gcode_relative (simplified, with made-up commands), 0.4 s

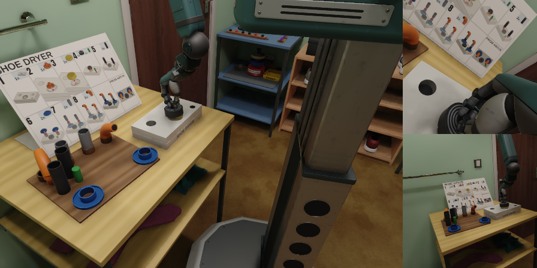R 359 -150 102, -9 6 -99, 86 -50 -11, 6, tips 15 37 124, 25 56 126, 6 60 125. Base. Camera 104 637 577, 15 -79 -59, -98 -20 2

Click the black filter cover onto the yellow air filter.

G91 G1 X-3.4 Y2.3 Z-5.3 A-0.6 B-0.8 C0.0 S0.0
M100 (index) -0.6 -1.1 -0.9
